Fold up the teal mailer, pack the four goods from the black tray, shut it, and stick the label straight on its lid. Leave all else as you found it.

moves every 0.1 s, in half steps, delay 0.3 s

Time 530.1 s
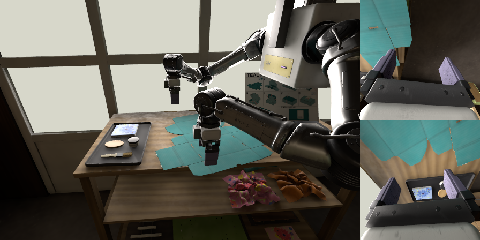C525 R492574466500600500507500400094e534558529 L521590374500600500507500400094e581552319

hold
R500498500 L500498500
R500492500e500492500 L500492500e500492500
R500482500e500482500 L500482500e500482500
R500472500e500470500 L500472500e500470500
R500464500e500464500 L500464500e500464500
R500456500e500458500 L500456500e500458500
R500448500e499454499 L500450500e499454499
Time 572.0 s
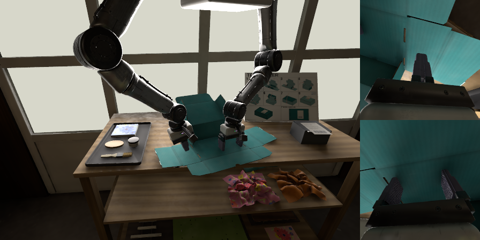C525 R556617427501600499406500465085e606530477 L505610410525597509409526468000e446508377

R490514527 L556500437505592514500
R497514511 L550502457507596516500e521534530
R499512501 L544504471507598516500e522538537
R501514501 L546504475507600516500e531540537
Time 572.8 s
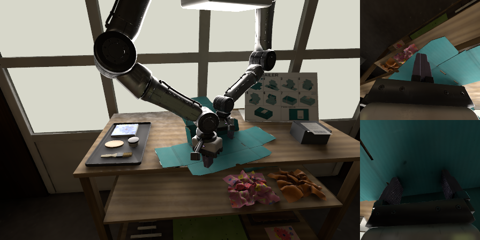C525 R550619443503600492406500465084e604531490 L526609383509600497429509569000e457512375

L618506533500520503500
L606506534
L576506527e573516527
L548504518
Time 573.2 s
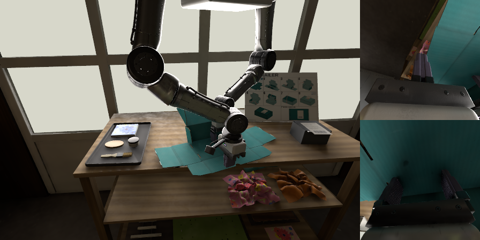C525 R550619443503600493406500465084e604531489 L548611386501600498465502594000e474521383

L518502507
hold
hold
hold
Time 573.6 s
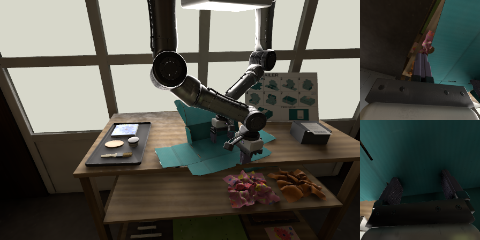C525 R550619443503600493406500465084e604531489 L562612391501600498466502594000e490525388

hold
hold
L497500503
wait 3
L482502493506500503500
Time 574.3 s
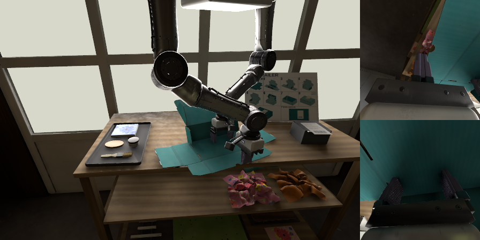C525 R550619443502600493406500465084e604531489 L562612392501600498465502594000e491525388

L458504485513500504500
L425508472523500509500
L404514468531498512500
L410524468531498512500
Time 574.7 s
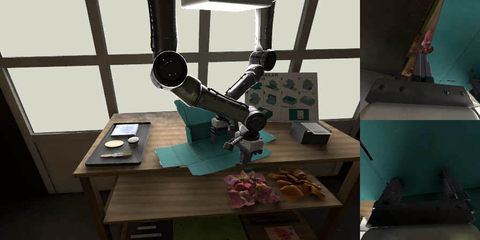C525 R550619443503600493406500465084e604531489 L560612391500600501465499594000e490525388

L431532478527500510500
L463542491521500507500
L486544500514500506500
L496530510e525510520
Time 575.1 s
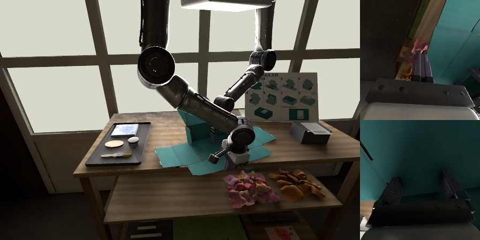C525 R550619443502600493406500465084e604531489 L543616385492598520465478591000e482522382

L493508513501500501500
L490492513
L494482506
L497474506496500499500
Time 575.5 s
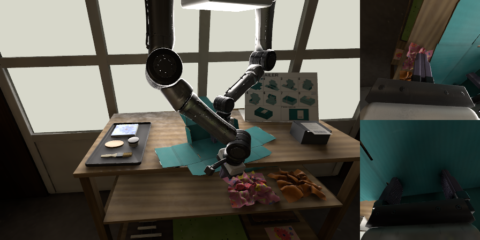C525 R550619443503600493406500465084e604531489 L540623385489595529466469589000e487523384

L494466508490500496500
L493460515483500494500
L490458521479500493500
L488458528479500493500
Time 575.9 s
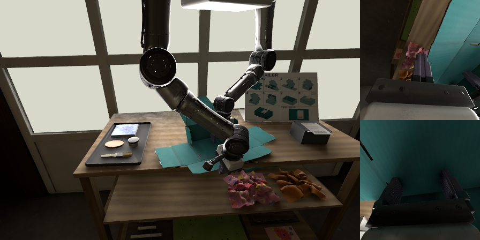C525 R550619443502600493406500465084e604531489 L539619387490596526466472590000e483522383

L487460535479500493500
L484464541483500494500
L482470548490500496500e462502521
L479480556499500499500e469504525
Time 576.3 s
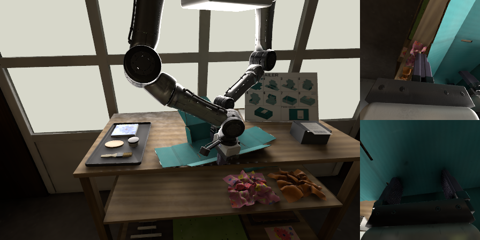C525 R550619443502600494406500466084e604531489 L538610390495599511465488593000e473520382

L475488566504500501500
L473500573
L471510573
L474524568
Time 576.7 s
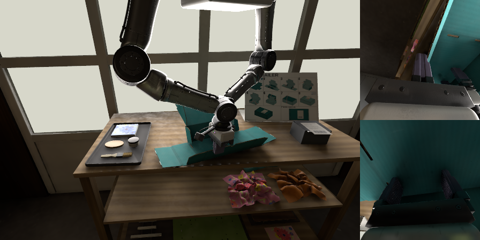C525 R550619443502600494406500466084e604531489 L535604398498600504464495593000e464520385

L474534562
L480538548
L485534531
L491522517
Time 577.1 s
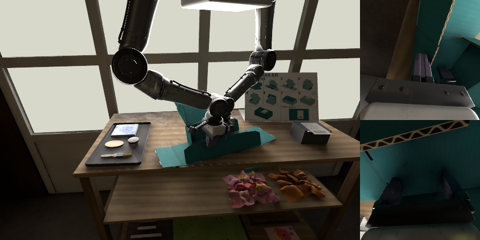C525 R550619443502600493406500466084e604531489 L530606411497600506465494593000e461521391

hold
hold
L494512508
hold
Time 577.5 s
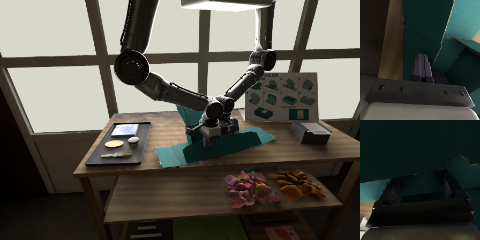C525 R550619443502600494406500466084e604530489 L529610416498600506465494593000e461523395

L496508504
L499496496
L503484483e496496493
L513470454e499490476
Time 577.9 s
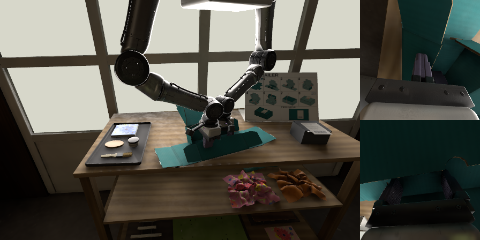C525 R550619443502600494406500466084e604531489 L528610416498600506465494593000e461523395

L524466427e506486460
L534478400494500497500e519486454
L531498397489494494500e523488458
L508508417486464488500e505480456
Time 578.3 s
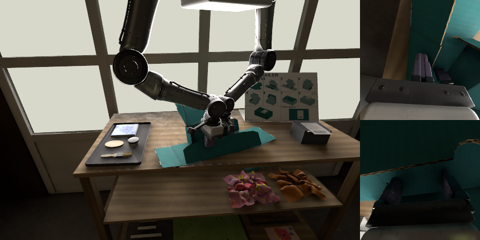C525 R550619443502600493406500466084e604531489 L530606411497600506464493593000e461522393

L480510439485428484500e481468452
L458508460489406483500e465458447
L451506470492400483500
L448506475492398483500
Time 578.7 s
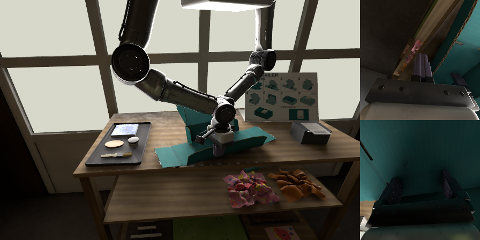C525 R550619443502600493406500466084e604531489 L535605392503600499450502586000e464519383

L449508477492398483500
L449508477493400484500
L452506477495404486500e496456450
L461504482495424489500e502464462
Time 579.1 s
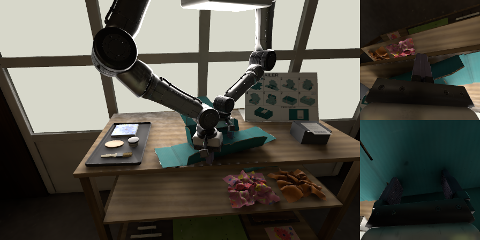C525 R550619443502600493406500466084e604531489 L525607386516599499406516532000e458510372

L472504488496448493500e506476472
L487502496499474496500
hold
L497500500
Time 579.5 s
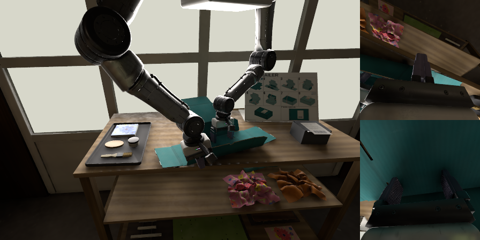C525 R550619443502600493406500466084e604531489 L517608382524597508407525473000e456501362

hold
L496502501
L487510507
L476518518
L468518545
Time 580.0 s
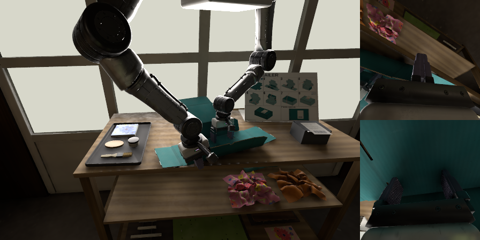C525 R550619443502600493406500466084e604531489 L516608382524597509410526466000e457499360

L469510572
L476504587
L486502589
L503500583
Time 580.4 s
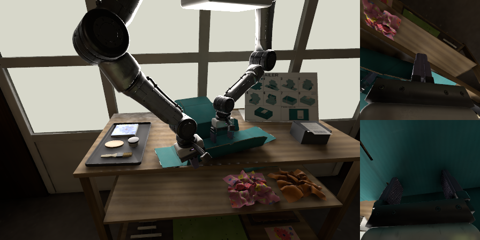C525 R550619443502600493406500466084e604531489 L511611388524597509410526466000e455501363

L517500575e499532542
L532500564e511532537
L542502554
L552504536
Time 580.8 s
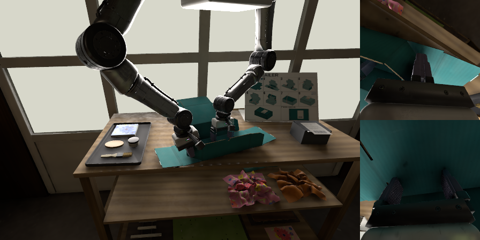C525 R550619443502600493406500466084e604531489 L510612405524597509410526466000e450506372

L553506518
L554506498
L547506482
L534504472
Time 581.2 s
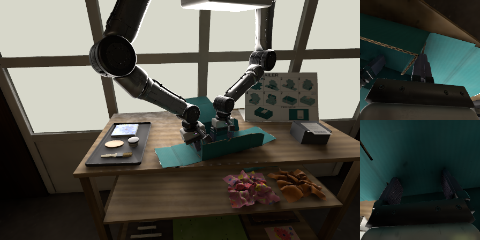C525 R550619443502600493406500466084e604531489 L519612415524597509409526466000e454513378

L524500473
L512500483
hold
hold
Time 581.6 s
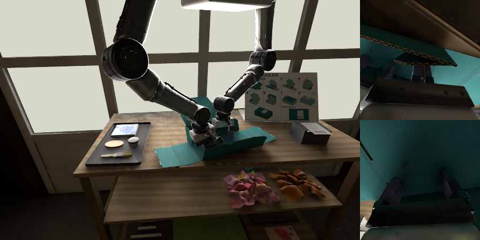C525 R550619443502600493406500466084e604531489 L528613412524597509409526466000e462515377

L494500500
L486498508
L474498519
L453496523e459496518
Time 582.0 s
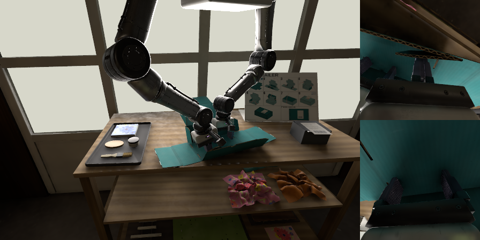C525 R550619443502600493406500466084e604531489 L529613411524597509410526466000e464515376

L435492519
L418482507499500501500
R503520500499500499460 L418468502499500504540
R501508499501500499460 L452442519496500515540
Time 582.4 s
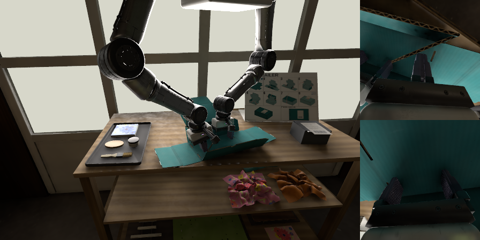C525 R550619443502600493406500466084e604531489 L522612414524597509410526466000e460514378

R506492500504498501460 L499424540493500524540
R528472500506498509500 L556440555491500525540e549534516
R557456504507498516460 L587476555490500524540e587558532
R588466507503500520460 L598520552487500518540e607568550
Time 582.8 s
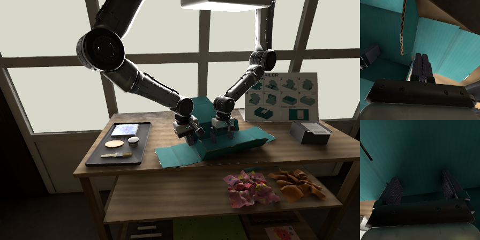C525 R550619443502600495406500466084e604531489 L509603417518598507408519466005e448509377

R603484511495500524460 L587552544486500511540e602562557
R604494513493500524460 L555572530486500505533e577546556
R597494511491500523460 L531576517489500500500e553532549
R572496505494500517466 L513566504493500498500
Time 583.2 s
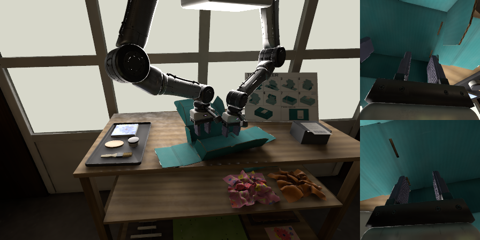C525 R563612444491600497407491465048e617527492 L526601428503600498406502465041e462518383

R547498502496500510500 L503552500
R521500502497500506500 L500532500
L499518501
L500510500
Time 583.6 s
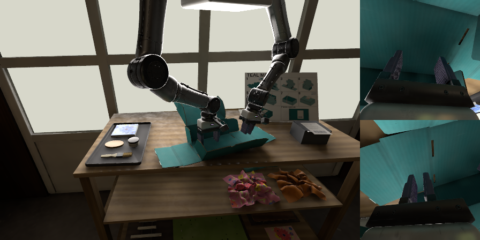C525 R580611446478597492409476466012e635519498 L532615431502600492406499465070e474525393

L499510499
L499512499
L499516499
hold
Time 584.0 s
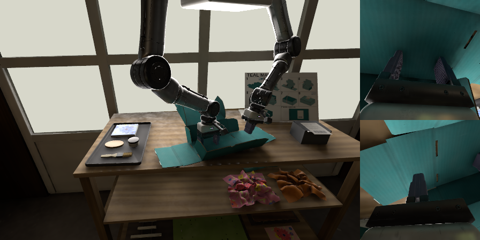C525 R582611446476597491410474466000e637517499 L532619431503600492406500465070e476526395

hold
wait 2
R501500501
R503500503
hold
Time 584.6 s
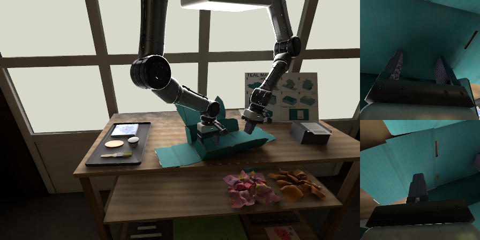C525 R582611446476597491410474466000e637517499 L532619431503600493406500465070e477526394

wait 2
R518500499
R541500494e517488500
R570502471e529484483
R583502445e532484461
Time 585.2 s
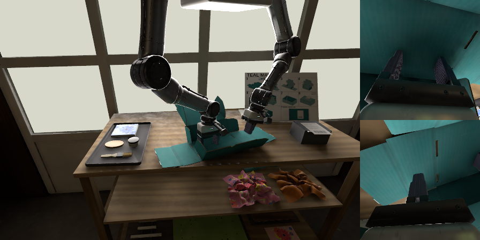C525 R582611446476597491410474466000e637517499 L532619431503600493406500465070e477526394

R579502404e524490430
R558500379e507500410
R523502372e486510405
R494502397
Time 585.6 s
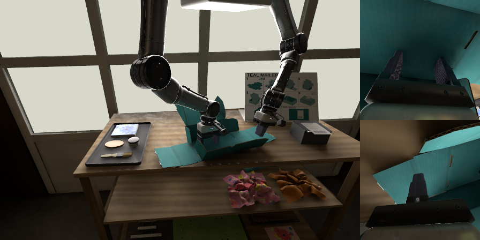C525 R596611438476597491410474466000e643514495 L532619431503600493406500465070e477526394

R465502464
R450502532
R447502580e489510555
R451500587e491510565
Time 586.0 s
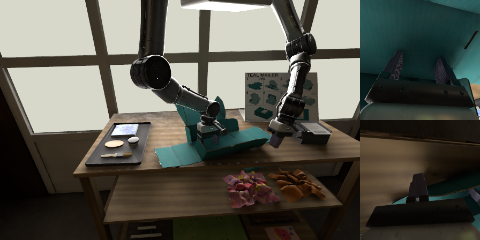C525 R600612415476597491410474466000e641515478 L532619431503600493406500465070e477526394

R445500576e485510556
R440500559e477514539
R432500539e469518525
R430502526e462522512
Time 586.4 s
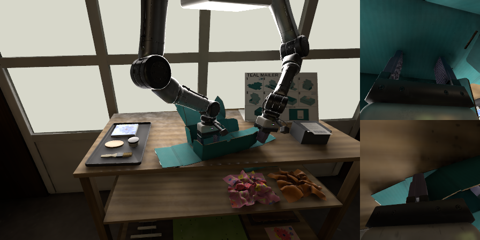C525 R589612429476597491410474466000e639517485 L532619431503600493406500465070e477526394

R433504503e458522497
R439506486e458522482
R454506475e462518475
R468506475
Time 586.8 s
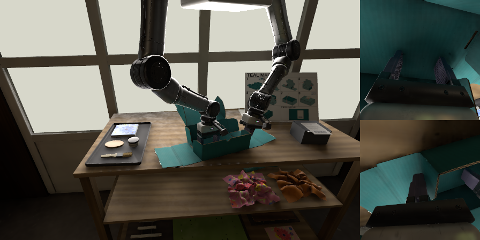C525 R575612436476597491410474466000e633521491 L532619431503600493406500465070e477526394

R485504481
hold
hold
R504500504
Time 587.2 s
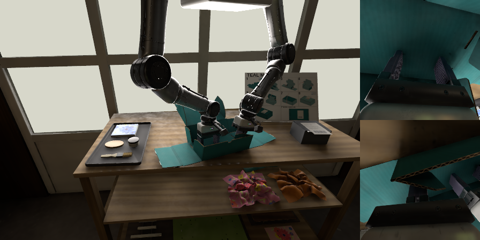C525 R566613431476597491410474466000e625524487 L532619431503600493406500465070e477526394

R514496512
R531494523
R557494536
R577494548e556472543
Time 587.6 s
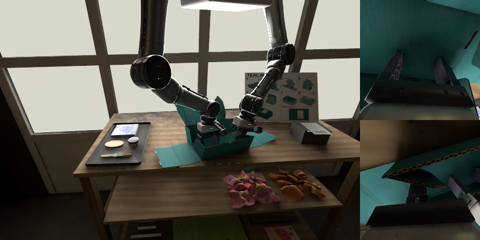C525 R566613431476597491410474466000e624525486 L532619431503600493406500465070e477526394

R590494569e561462560
R586496595e560454573
R556498618e543456581
R516498632e519466588
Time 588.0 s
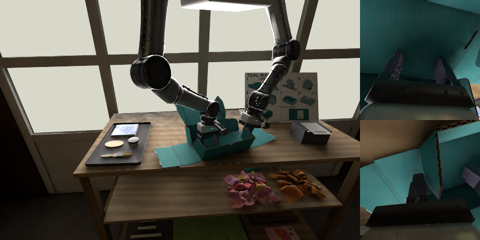C525 R578612439476597491410474466000e633521492 L532619431503600493406500465070e477526394

R478498638e494476592
R459500632e478484586
R436502601e461500566
R427502554e453514538
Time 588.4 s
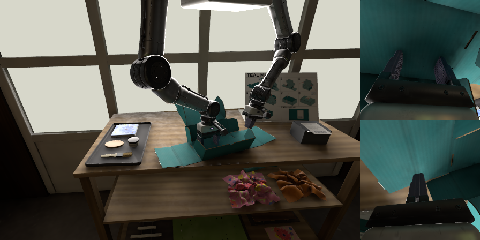C525 R587611463476597491410474466000e641512508 L532619431503600493406500465070e477526394

R451502489e468522495
R490502438e491522462
R517502405e507522441
R517500403e508520436
